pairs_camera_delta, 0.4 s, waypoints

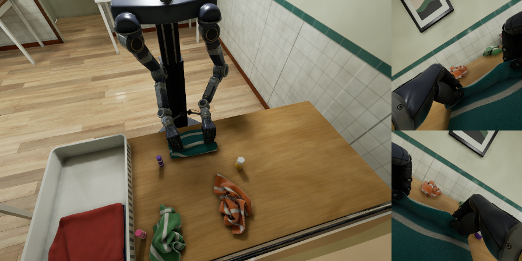R -87 97 1024, 35 91 24, 19 18 -97, 0, tips 18 34 124, 21 50 125, 2 48 126, -13 47 122, -28 49 109. L 62 65 1046, 1 98 20, -19 -19 96, 1, tips 16 -33 124, 21 -49 125, 2 -48 126, -13 -47 122, -28 -49 109. Base. Camera 1733, -1 -59 -80

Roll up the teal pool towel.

R: position x=-3 y=-1 z=+21 rotation rx=-0.7 ry=-0.1 rz=+0.0 grip=-1 thumb thumb_x=+1 thumb_y=+30 thumb_z=-14 index index_x=-2 index_y=-20 index_z=-9 middle middle_x=+3 middle_y=-10 middle_z=-6 ring ring_x=+0 ring_y=+1 ring_z=+0 little little_x=+0 little_y=+0 little_z=+0 | L: position x=-3 y=-1 z=+21 rotation rx=-0.8 ry=+0.1 rz=-0.2 grip=-1 thumb thumb_x=+3 thumb_y=-31 thumb_z=-13 index index_x=-2 index_y=+18 index_z=-9 middle middle_x=+3 middle_y=+10 middle_z=-6 ring ring_x=+0 ring_y=+0 ring_z=+0 little little_x=+0 little_y=+0 little_z=+0 | base forward=+0 left=+0 turn_left=+0.0
